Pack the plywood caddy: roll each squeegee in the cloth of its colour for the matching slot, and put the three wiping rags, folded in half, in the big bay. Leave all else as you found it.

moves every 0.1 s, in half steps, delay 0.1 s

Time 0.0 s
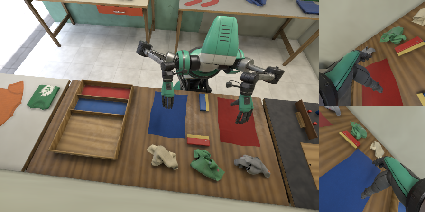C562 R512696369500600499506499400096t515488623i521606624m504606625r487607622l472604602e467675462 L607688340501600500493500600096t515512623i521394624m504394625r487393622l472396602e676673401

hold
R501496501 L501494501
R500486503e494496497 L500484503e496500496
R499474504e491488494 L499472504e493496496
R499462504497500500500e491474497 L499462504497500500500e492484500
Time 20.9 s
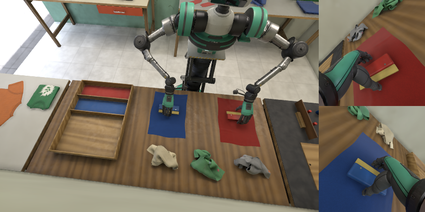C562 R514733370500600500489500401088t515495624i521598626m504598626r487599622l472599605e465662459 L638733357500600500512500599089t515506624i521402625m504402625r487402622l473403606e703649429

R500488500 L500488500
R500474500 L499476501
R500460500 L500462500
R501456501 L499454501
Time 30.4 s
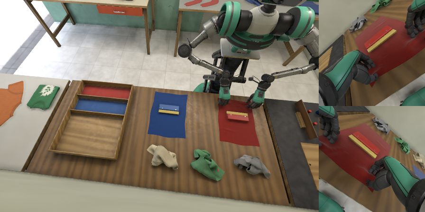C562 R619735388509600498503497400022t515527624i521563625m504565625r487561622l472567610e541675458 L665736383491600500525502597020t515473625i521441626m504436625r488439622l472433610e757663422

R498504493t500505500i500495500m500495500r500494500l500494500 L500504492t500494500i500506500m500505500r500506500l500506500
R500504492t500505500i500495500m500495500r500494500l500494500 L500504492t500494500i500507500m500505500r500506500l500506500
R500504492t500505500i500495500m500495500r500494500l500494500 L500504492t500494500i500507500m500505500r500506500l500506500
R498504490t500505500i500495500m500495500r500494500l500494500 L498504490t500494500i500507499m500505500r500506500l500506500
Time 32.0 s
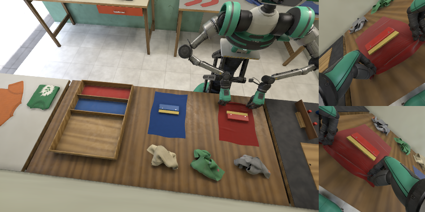C562 R619735384509600498503498400000t515540625i523551626m505550625r487547621l473549610e542676456 L664736380491600500525503597000t515458625i521450626m505449625r487453621l473451609e756663421

hold
R500500497 L500500500501500499500
R500494497503500500500e497494489 L501494499504500499500
R500486494507500501500 L501486496507500498500
R498478493510500501500 L500480494508500497500
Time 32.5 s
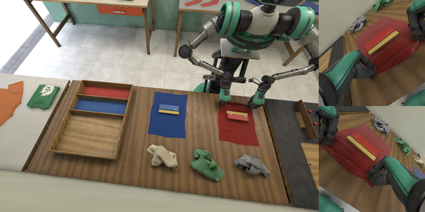C562 R619734384509600499503499400000t515540625i524551626m505550625r487547621l473549610e542675455 L665735380491600502525501597000t514456624i521451625m505450625r487453621l473451609e756663420

R500474492511500500500 L498476490511502497500t506475488
R498474490513500501500 L497474489511502497500
R497476486514498500500 L498474487514502497500t505475488
R498478484514498500500 L498478487514502497500
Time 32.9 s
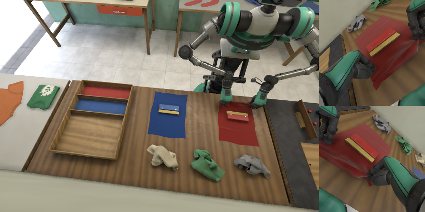C562 R619729383508599508503507400000t515540625i524551626m505550625r487547621l473549610e542673450 L664730378493599509526493596000t514455623i521450625m505450625r487453621l473451609e755660417

R498480482514498500500 L497480483514500497500t503487495i499508496m499504498r500496500l500496500
R500480483514498500500 L497480483514500497500e488482478
R498484482516500501500 L498482482514502497500i499509496
R498486479513500501500 L498484479513502496500t503488495i499509496m500503498
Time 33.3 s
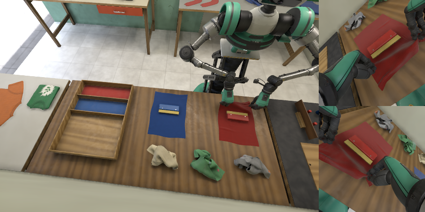C562 R618725380509598518504518402000t515540625i524551626m505550625r487547621l473549610e544672445 L664726375496598519526482595000t514454623i521448626m504450625r488450621l473448609e753657413

R498488479511498500500 L497488480511502497500t502495498i499506498m500501499
R497492483510498501500 L497490483510502498500t501501500i500502500m500499500
R498494487508500500500 L497494489507500498500m501500500
R500496492506500500500 L498496490504500499500t501500499m500501500
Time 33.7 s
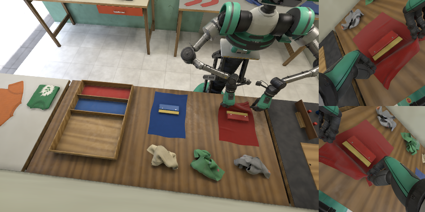C562 R618723376508596526505526403000t515540625i524551626m505550625r487547621l473549610e546672441 L664724372498596527527474593000t514456623i522448626m503449625r487449621l473447609e751656410

Lm500501500
hold
hold
L500500503
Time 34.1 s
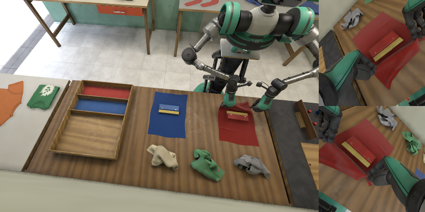C562 R618723375508596528505527404000t515540625i524551626m505550625r487547621l473549610e547672441 L663723371499596528527473593000t514457623i522448626m503450625r487449621l473447609e750655410

L501500504497500500500t500507501i501493501m500492501r499492502l498493502
L502500507494498500500t500522502i501479502m499481501r499481502l497484502
L502500510492498503500t501529501i502471500m500472500r500471501l499473501
L502502513489500503500t500526500i499476499m501479500r501479499l501476499
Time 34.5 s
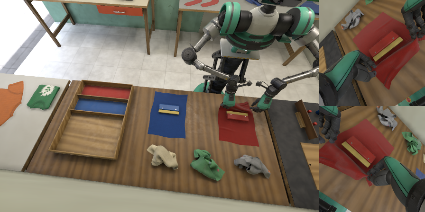C562 R618723375508596528505527404000t515540625i524551626m505550625r487547621l473549610e546672441 L664723372498597525526477594027t514474625i523431628m503433626r487432623l470432611e751656411

L500504514489500503500t500515499i498486498m501487499
L499506516489498503500m501493500r500494499l501493499
L500506514486498503500
L502506513486498503500t501500501m500497500
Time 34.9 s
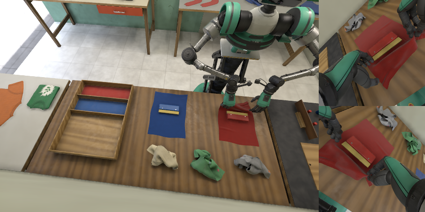C562 R618723375508596528505527404000t515540625i524551626m505550625r487547621l473549610e546672441 L664725374495599516526486596056t514489624i521417626m504419626r487418622l472415610e754657414

L500508511486500503500r500499500
L500510511486500503500
L500514511487498504500i500501500
L500518511487498504500
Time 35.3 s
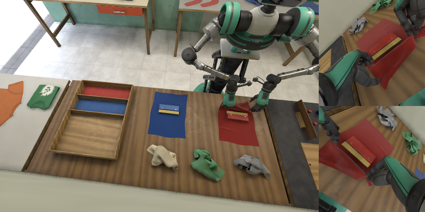C562 R618723375508596528505527404000t515540625i524551626m505550625r487547621l473549610e546672441 L664727376493600506525496597056t515488625i521417626m504417626r487417622l472415610e755659417

L499524510489498503500
L500528508487500502500
L500528506489500503500
L500526503
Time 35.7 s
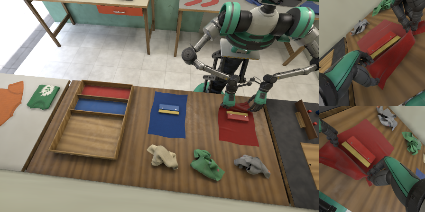C562 R618723375508596528505527404000t515540625i524551626m505550625r487547621l473549610e546672441 L663732378491600498525504597056t515488625i521418626m504417626r487417622l472415610e756662419

L499522501
L500518500e494502497
L500514500
hold
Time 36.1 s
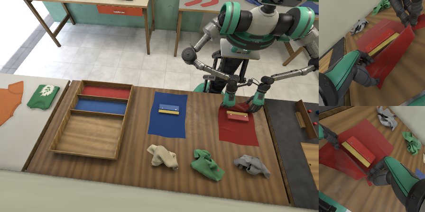C562 R618722375508596528505527404000t515540625i524551626m505550625r487547621l473549610e547671441 L663735378490599497525505597056t515489625i521418626m504417626r487417622l472415610e755663419

hold
Lt501500500
hold
Lt500498500i500502500m500503500r500503500l501502500
L501506499t500496500i500504500m500505500r500505500l501504500
L500506497i500505500m500505500r500505500
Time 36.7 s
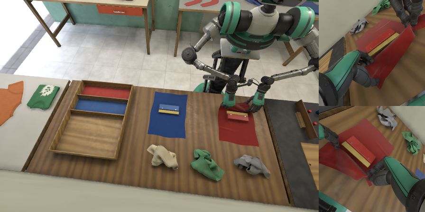C562 R618723375508596528505527404000t515540625i524551626m505550625r487547621l473549610e547671441 L663735378490599498525505597055t515489625i521419626m504419626r487419622l472416610e755663419

L500506494i500506500m500506500r500505500l500503500
Li500506500m500506500r500505500l500503500
L501506493t501496500i500506500m500506500r500506500
L501506493t501500500i500507500m500506500r500506500l500503500
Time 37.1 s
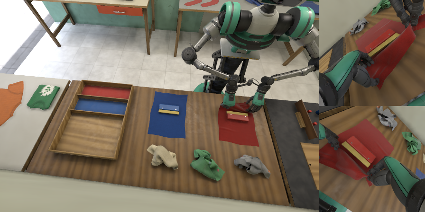C562 R618723375508596528505527404000t515540625i524551626m505550625r487547621l473549610e547671441 L663735377490599498525504597048t514489625i521426626m504426626r487425622l473421610e755663419

L501506493i500507500m500506500r500506500l500503500
L500506494i500507500m500506500r500506500l500503500
L500506494t500499500i500507500m500506500r500506500l500503500
L500506494i500507500m500506500r500506500l500503500
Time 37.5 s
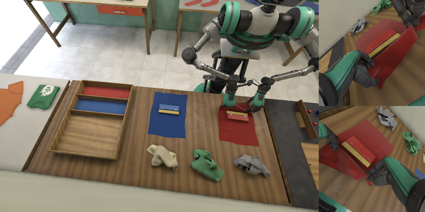C562 R618723375508596528505527404000t515540625i524551626m505550625r487547621l473549610e547671441 L663735376490599498525504597042t515491625i521434626m504433626r487433622l473424610e754663419

L500506494i500507500m500506500r500506500l500503500
L500506494i500507500m500506500r500506500l500504500
L500506494i500507500m500506500r500506500l500504500
L500506494i500507499m500506499r500506500l500504500
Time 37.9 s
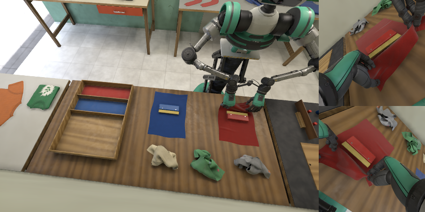C562 R618723375508596528505527404000t515540625i524551626m505550625r487547621l473549610e547671441 L663735375490599498525504597036t515493624i521443626m504441626r487440622l473428610e754663418

L501506493i500508499m500506500r500506500l500505500
L501506493i500507499m500506500r500506500l500505500
L500506494i500505499m500505500r500506499l500506500
L500506494m500506500r500506499l500506500
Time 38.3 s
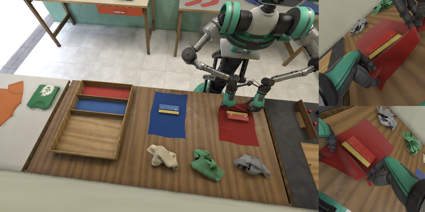C562 R618723375508596528505527404000t515540625i524551626m505550625r487547621l473549610e547671441 L662735374490599498525504597028t515493624i521451625m504448626r487447622l472434610e754663418

L501506493t500487499i499502499m500502499r500505500l500508500
L501506493t501473496i499509496m500505497l500512500
Lt502461492i498515493m501508496l501512499
Lt503465491i498514493m501509496
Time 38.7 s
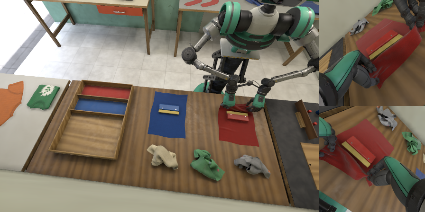C562 R618723375508596528505527404000t515540625i524551626m505550625r487547621l473549610e547671441 L662736373490600498525504597006t516476623i521458622m504453624r487453622l471445610e753664418

Lt502475492m501507497
Lt503475491l500501500
Lt503475491i498513493
hold
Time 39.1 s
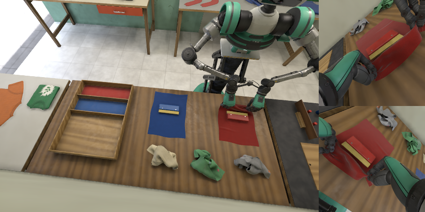C562 R618723375508596528505527404000t515540625i524551626m505550625r487547621l473549610e547671441 L662736373490599497525505597000t516469623i521456623m506457623r487453622l472451609e753664418

Lt502475490
hold
L500500500
L500496500
L500492500503500500500
L500486500504500499500t502475490
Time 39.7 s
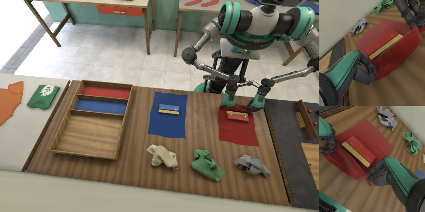C562 R618723375508596528505527404000t515540625i524551626m505550625r487547621l473549610e547671441 L662735373490599498525504597000t516468623i521456623m506457623r487453622l472451609e753663418

L500480500506500497500
L499478499508500497500
L500480497510500498500
L500482497510502498500
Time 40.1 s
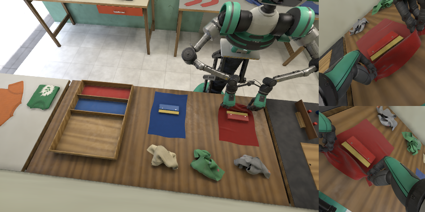C562 R618723375508596528505527404000t515540625i524551626m505550625r487547621l473549610e547671441 L662732373492600503525499597000t516468623i521456624m506457623r487453622l472451609e753661416

L500482497508502497500
L499482496511500497500
L499484496511500497500
L500484494511502497500
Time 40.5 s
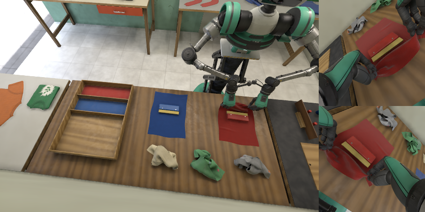C562 R618723375508596528505527404000t515540625i524551626m505550625r487547621l473549610e547671441 L662728373494599511526491596000t516468623i521456624m507457623r487453622l472451609e753659414

L500486494510502498500
L498486493510500498500
L500488494511500497500e493486485
L498488493511502497500
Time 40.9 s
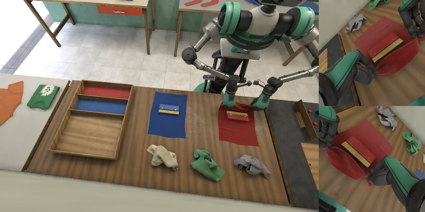C562 R618723375508596528505527404000t515540625i524551626m505550625r487547621l473549610e547672441 L662725372496598518526484595000t516468623i521456624m507457623r487453622l472451609e752657412

L500490492508502497500
L500492492508500497500
L500494492510500498500
L500496492510502498500
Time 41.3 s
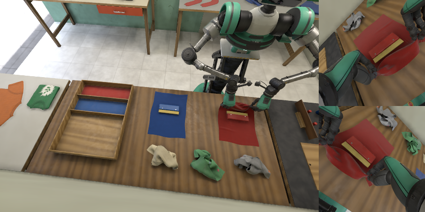C562 R618723375508596528505527404000t515540625i524551626m505550625r487547621l473549610e546672441 L662724370498597524526477594000t516468623i521456624m506457623r487453622l472451609e750656410

L498496493507502498500
L499498496504500499500
L500498497504500499500
hold
